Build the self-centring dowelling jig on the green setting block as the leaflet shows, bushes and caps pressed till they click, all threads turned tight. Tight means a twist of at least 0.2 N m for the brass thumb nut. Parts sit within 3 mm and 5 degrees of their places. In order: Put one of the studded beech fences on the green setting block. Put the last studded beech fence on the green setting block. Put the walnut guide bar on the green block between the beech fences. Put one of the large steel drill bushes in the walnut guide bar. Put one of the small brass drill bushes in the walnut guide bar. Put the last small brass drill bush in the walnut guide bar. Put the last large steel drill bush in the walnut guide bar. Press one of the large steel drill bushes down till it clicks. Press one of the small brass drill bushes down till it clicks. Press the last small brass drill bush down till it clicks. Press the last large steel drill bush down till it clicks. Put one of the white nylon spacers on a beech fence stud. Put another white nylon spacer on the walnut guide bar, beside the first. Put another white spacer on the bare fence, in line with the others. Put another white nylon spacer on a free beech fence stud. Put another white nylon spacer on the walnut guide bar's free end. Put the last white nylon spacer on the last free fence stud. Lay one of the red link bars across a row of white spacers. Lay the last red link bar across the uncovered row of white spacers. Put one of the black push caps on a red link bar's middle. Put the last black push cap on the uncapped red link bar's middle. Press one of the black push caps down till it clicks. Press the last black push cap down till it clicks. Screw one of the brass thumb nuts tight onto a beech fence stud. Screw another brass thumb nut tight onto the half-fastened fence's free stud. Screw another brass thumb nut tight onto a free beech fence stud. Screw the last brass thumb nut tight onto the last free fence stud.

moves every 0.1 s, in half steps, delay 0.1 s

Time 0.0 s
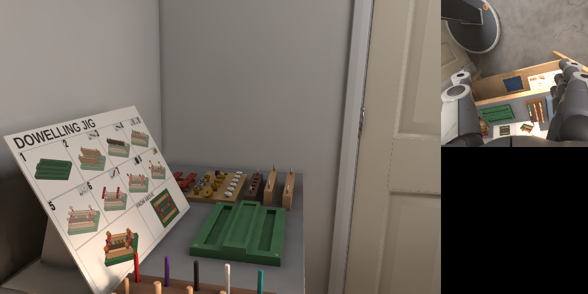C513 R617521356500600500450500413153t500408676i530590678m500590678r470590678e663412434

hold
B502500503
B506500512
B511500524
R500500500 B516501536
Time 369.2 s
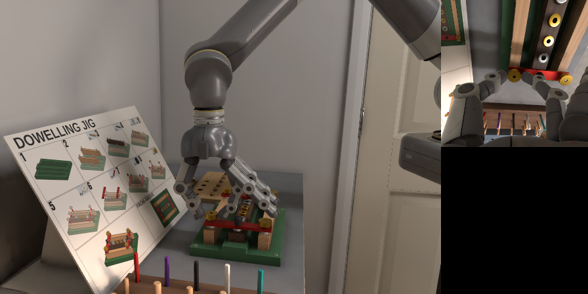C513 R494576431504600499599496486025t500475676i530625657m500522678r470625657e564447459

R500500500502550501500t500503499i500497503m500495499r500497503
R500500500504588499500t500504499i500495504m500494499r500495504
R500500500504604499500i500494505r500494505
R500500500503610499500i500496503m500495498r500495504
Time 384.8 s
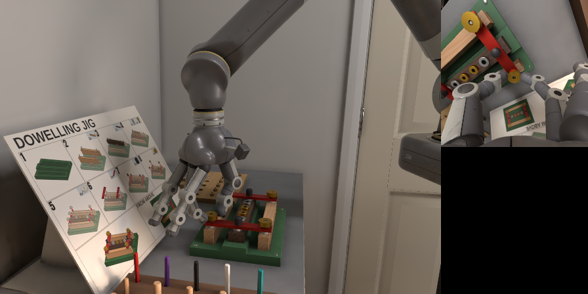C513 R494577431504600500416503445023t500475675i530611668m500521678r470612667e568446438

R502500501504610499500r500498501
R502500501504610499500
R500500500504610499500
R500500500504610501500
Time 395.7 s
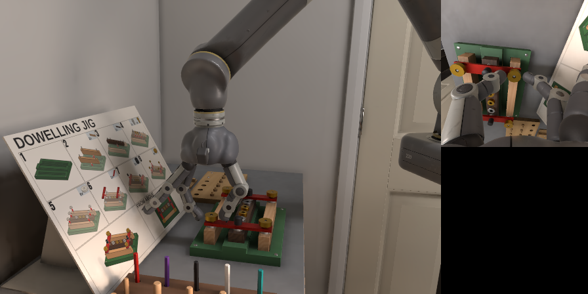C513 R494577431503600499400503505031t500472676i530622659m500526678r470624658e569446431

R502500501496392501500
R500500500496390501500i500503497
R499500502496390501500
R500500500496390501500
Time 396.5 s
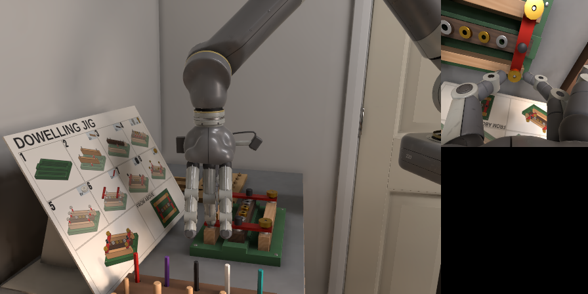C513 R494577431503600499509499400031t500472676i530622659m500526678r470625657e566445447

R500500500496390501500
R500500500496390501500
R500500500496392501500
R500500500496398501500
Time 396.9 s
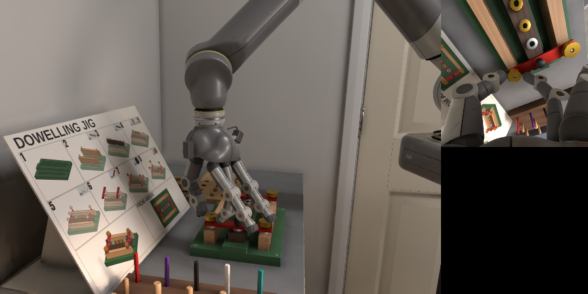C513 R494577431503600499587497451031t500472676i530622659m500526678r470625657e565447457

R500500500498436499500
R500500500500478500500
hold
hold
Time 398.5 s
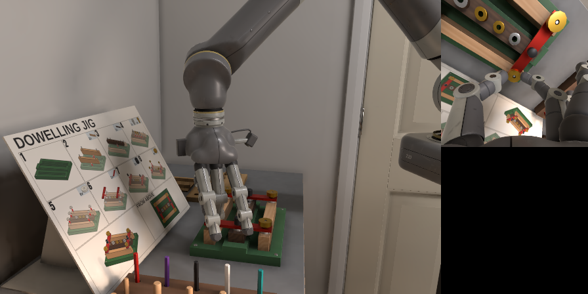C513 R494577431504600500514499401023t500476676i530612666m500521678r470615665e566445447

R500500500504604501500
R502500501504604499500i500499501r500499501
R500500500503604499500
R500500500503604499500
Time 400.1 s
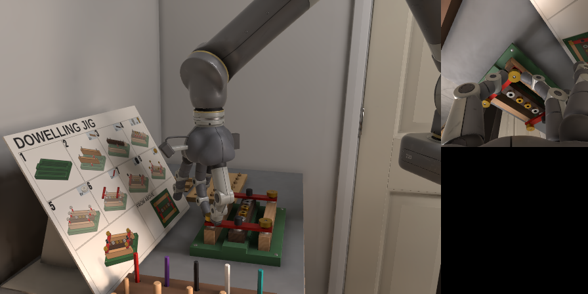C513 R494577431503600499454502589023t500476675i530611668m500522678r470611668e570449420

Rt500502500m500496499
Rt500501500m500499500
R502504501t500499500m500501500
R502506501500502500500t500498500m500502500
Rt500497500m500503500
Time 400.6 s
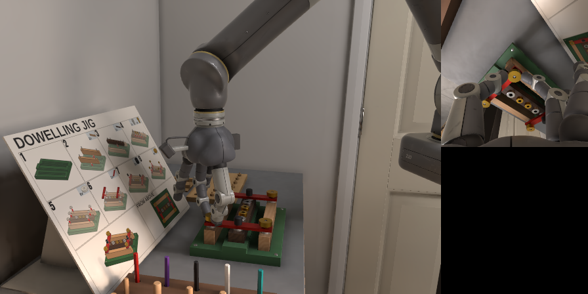C513 R494577431503600499454502589025t500475676i530611668m500523678r470611668e570449420

Rt500497500
R500500500t500498500i500501499m500502500r500501499
Ri500507495r500507495
Ri500510492r500510492
Rt500504500i500513490m500495500r500512490
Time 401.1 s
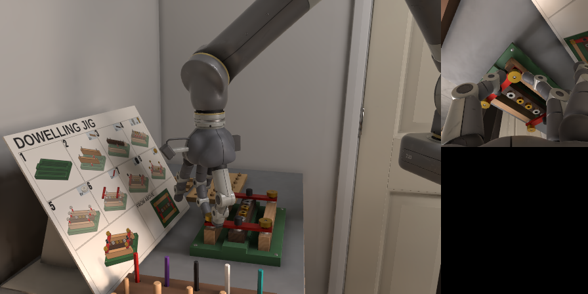C513 R494578431503600499454502589031t500472676i530612667m500526678r470613667e570449420

Rt500505500i500509493m500494500
Rm500494500
Rt500502500m500499499
Rt500513495i500498502m500478491r500497502
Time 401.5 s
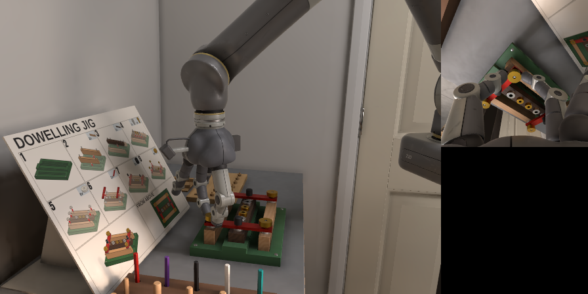C513 R494578431503600499454502589024t500475676i530625657m500523679r470624657e570449420

Rt500526488i500494505m500459478r500494505
R500500500500502500500t500533483i500491508m500451470r500492506
R500498500500510500500t500532484i500492507m500453471r500492506
R500498500500522500500i500492506m500453472r500492506
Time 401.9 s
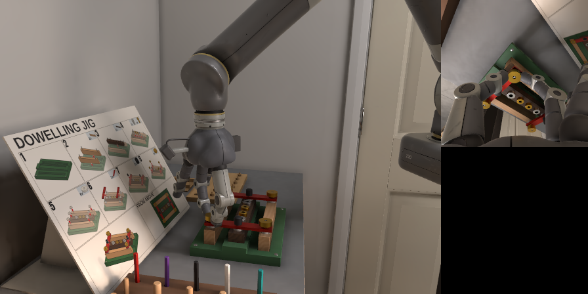C513 R494578431503600499458502591020t500477675i530618663m500520677r470617663e570450419

R500498500503546499500t500531485i500492506r500492505
R500498500503570499500i500494504m500453472r500492505
R499498497502580501500i500498501m500454473r500492505
R500498500502580501500
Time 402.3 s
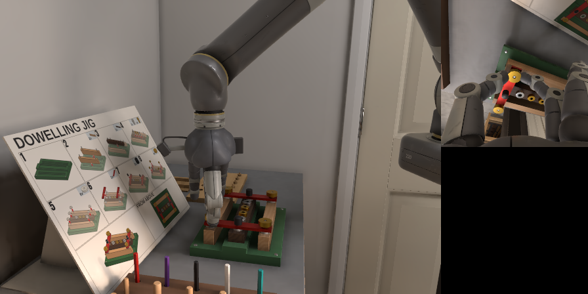C513 R494578431503600499496501600018t500478675i530607671m500519677r470608668e571451416

R500498500503580499500t500529486m500456474r500494504
R500498500503578499500m500457475r500493504
R500498500503562499500t500528487i500504497m500457476r500493504
R500498500502544501500r500493504
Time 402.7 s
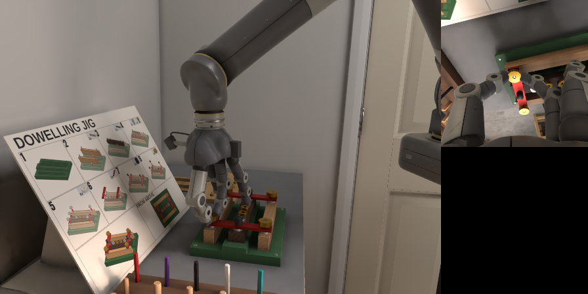C513 R494578431503600499552499585018t500478675i530603673m500519677r470601673e572455408

R500498500500528500500m500458476
R500498500500516500500
R499498502500508500500
hold
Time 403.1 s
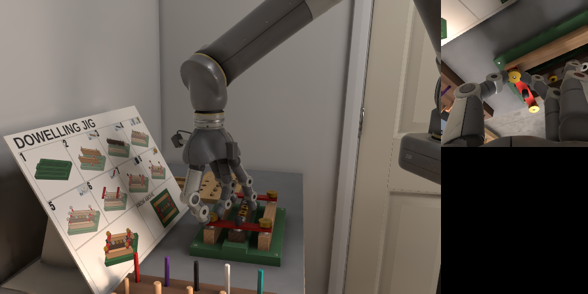C513 R494578431503600499567498574018t500478675i530601674m500519677r470595676e572457405

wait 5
Rt500514495i500503498m500477491
Rt500501500i500501500m500499500
Rt500498500m500501500
Rt500497500m500502500
Rt500497499m500502499
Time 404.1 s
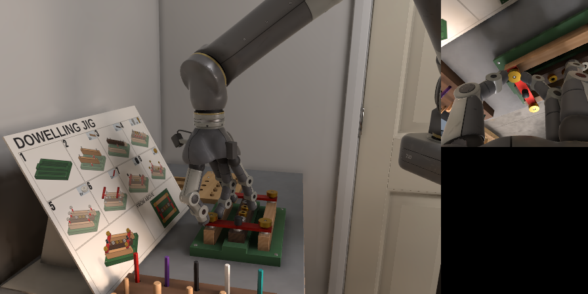C513 R494578431503600499568498574022t500476675i530601675m500521678r470595676e572457405

Rm500503500r500502499
Rt500498500i500504498m500503500r500505497
Ri500511493r500514492
R500500500500498500500t500499501i500515489r500517490
R500498500500492500500t500499501i500510493m500501500r500516490
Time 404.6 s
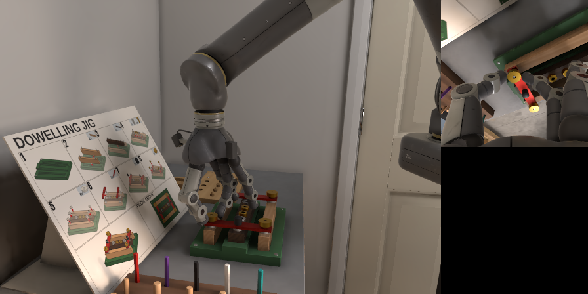C513 R494578431503600499568498574029t500473675i530608670m500525678r470604672e572457405

R500498500500474500500i500507494r500514491
R500500500498448499500i500509492m500501500r500511492
R500500500497432501500i500505496r500508493e498484525
R499498502497428501500i500505496r500504496
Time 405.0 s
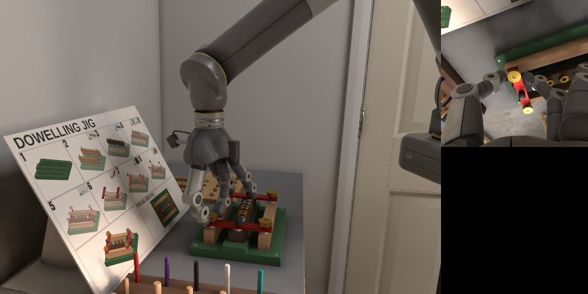C513 R494578431504600500550499586030t500472676i530616665m500526678r470620661e571455408

R502498501498446499500i500505496r500503497
R500498500498476499500i500505496
Rt500499500i500505496
hold
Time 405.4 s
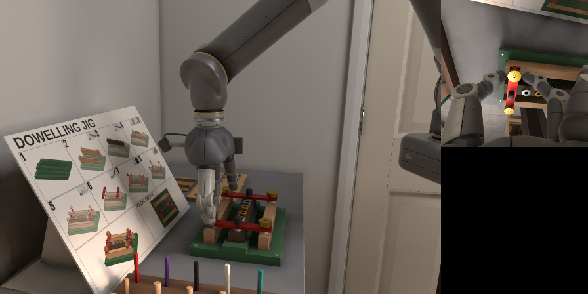C513 R494577431503600499514500599031t500472676i530621660m500526678r470624657e571453412

hold
hold
hold
R502502501
hold
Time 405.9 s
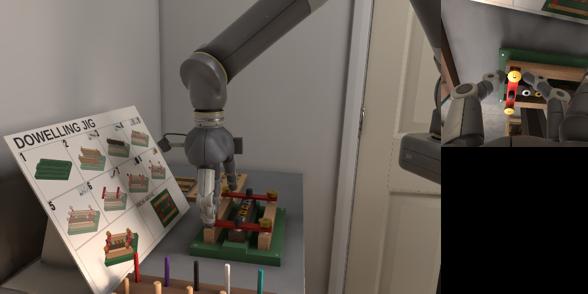C513 R494577431503600499514500599032t500471676i530625657m500526678r470624657e571453412

R500502500
hold
hold
R500500500500498500500t500504500m500496500
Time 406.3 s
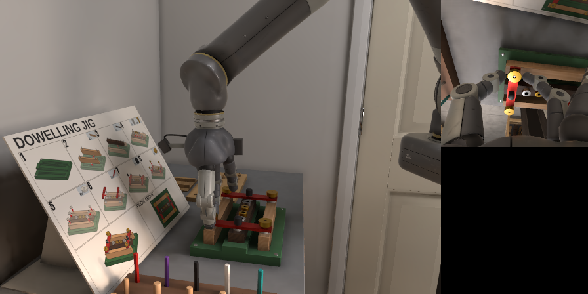C513 R494578431504600499514500599032t500471676i530625657m500526678r470624657e571453412

R498500499500496500500t500505500
R498498499500496500500m500495500
R500500500500500500500t500505500m500495500
R500500500500510500500t500506498i500499501m500490497r500499501
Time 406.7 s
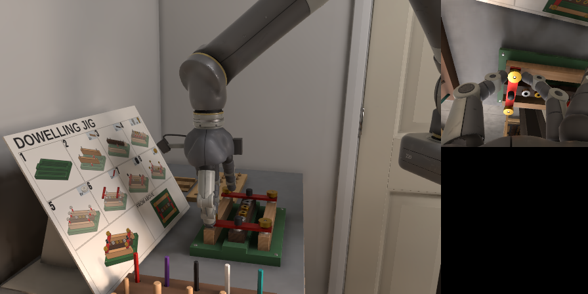C513 R494578431504600499512500599025t500475676i530625657m500523678r470624657e571453412

R500500500502522501500t500520491i500495504m500469485r500495504
R500500500502542501500t500532484i500493506m500452471r500493506
R500498500502558501500t500533483i500493506m500452470r500492506
R500498500502554501500t500533483i500492506m500451470r500492506
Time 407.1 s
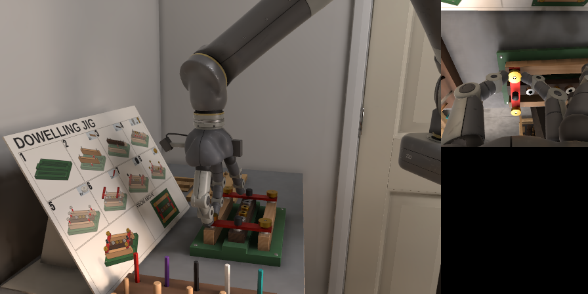C513 R494578431503600499535499594020t500478675i530620661m500521677r470619661e571454410

R497498503502540501500i500492506r500492506
R495498502500528500500i500492506m500453471r500492505
R497498503500518500500t500532484i500492505r500492505
Ri500492505r500492505
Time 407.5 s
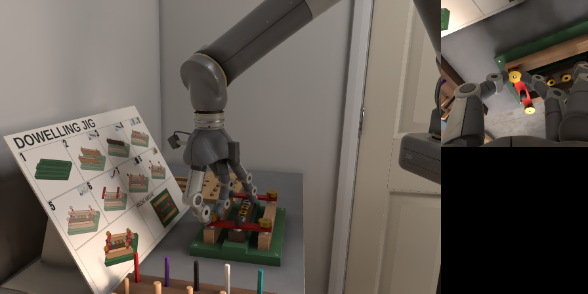C513 R494578430503600499560499580018t500479674i530611668m500520677r470610668e572456406

R497498501500502500500r500492505
Ri500494503r500492504
Rt500531485i500495503m500453472r500491504
Rt500524489i500497502m500463481r500495502
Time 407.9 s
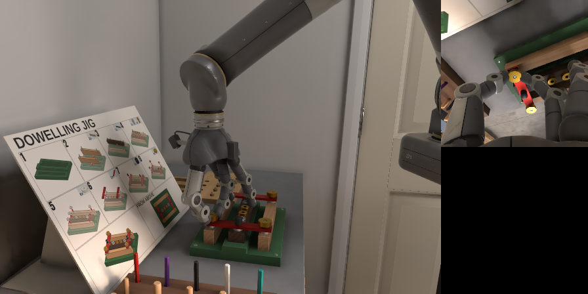C513 R494578430504600499561498579018t500479674i530602673m500520677r470600673e572457406

Rt500508497i500502499m500486495r500502499
Rt500499500i500503498m500501500r500506498
Rt500498500i500503498m500502500
Rt500497500m500502500
hold
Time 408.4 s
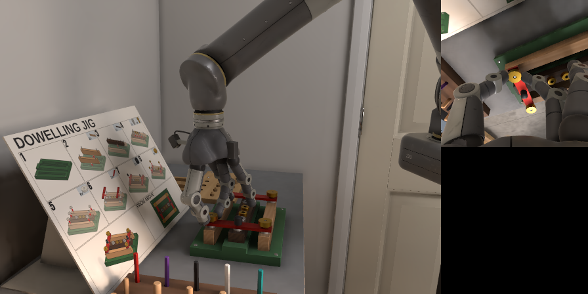C513 R494578431503600499562498579023t500477675i530603672m500522678r470602673e572457406

hold
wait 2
R500500500500494500500
R500500500500484500500
R500498500498466499500
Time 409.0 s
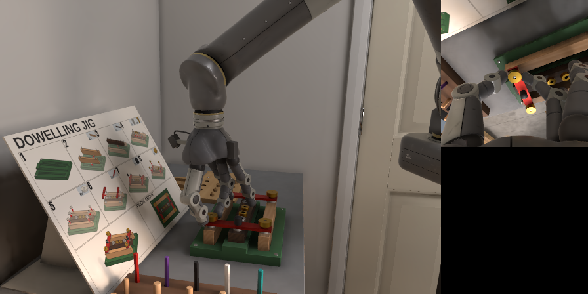C513 R494578431503600499560498580025t500475675i530604672m500523678r470603673e572457406

R500498500497448501500
R499498502497440501500
R500500500498444499500
R500500500500466500500t500501500
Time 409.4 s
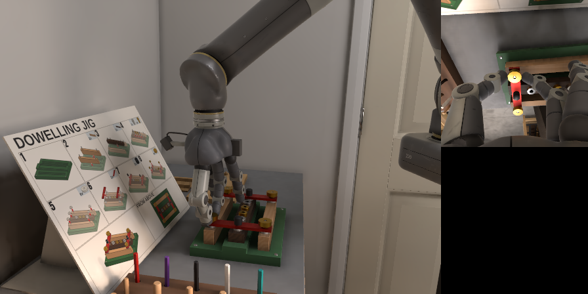C513 R494578431503600499523500597026t500474675i530604672m500524678r470603673e571453412

hold
hold
hold
R500500500498498499500t500502501i500521485m500497501r500522484
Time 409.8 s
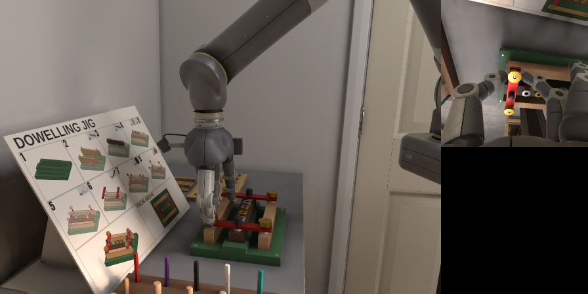C513 R494578431503600500513500599026t500475675i530604672m500524678r470603673e571453412

R502500501t500498501m500496501
R502500501500498500500t500499501m500499500
R501500498500500500500t500513495i500502498m500479491r500503498
R501500498500510500500t500528488i500496503m500460478r500493506
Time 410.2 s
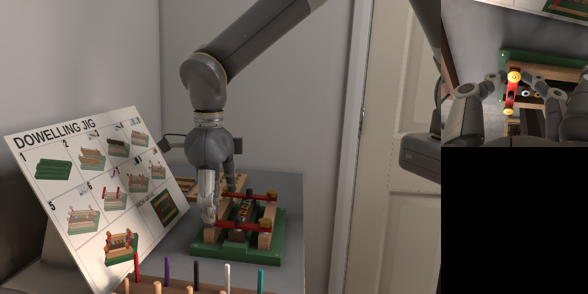C513 R494578431503600499512500599025t500474676i530623659m500522679r470623659e571453413

R500500500502520501500t500531484i500493506m500455472r500493506
R500498500502532501500t500533482i500492506m500451468r500492506
R500498500500542500500t500534482i500492506m500450467r500492506
R500498500500542500500i500492506r500492506
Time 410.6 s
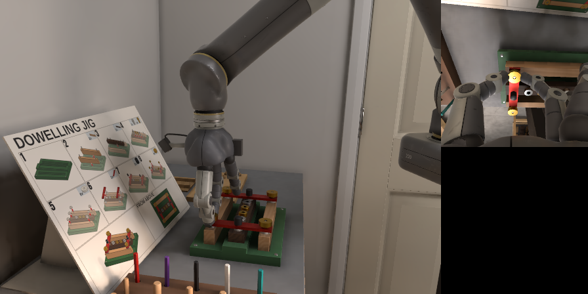C513 R494578431503600500526499597019t500478674i530617663m500520677r470617664e571454411

R500498500502538501500i500492505m500449466r500492505
R500498500500528500500i500492505r500493504
R502498501500518500500i500492505
R500498500500510500500i500492504r500494503
